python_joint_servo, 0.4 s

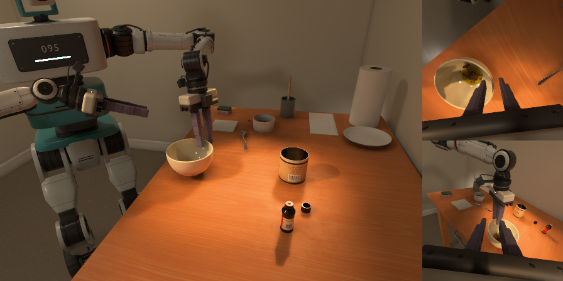R joints 72 21 -86 117 -134 31 22, 375 199 207, 18 91 -38, 98 -14 12, 34. L joints 72 75 -77 113 78 -79 58, 444 368 81, 18 -1 -98, -34 94 -7, 33. Torso joints 300. Camera 1158 26 508, -78 40 -47, 48 88 -5
right.servo_j([1.256, 0.370, -1.501, 2.038, -2.340, 0.546, 0.392])
right.gripper.move(0.034)
left.servo_j([1.265, 1.312, -1.350, 1.965, 1.367, -1.377, 1.015])
left.gripper.move(0.033)
torso.move(0.300)

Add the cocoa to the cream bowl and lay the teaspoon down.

left.servo_j([1.264, 1.314, -1.350, 1.969, 1.366, -1.377, 1.017])
left.gripper.move(0.000)
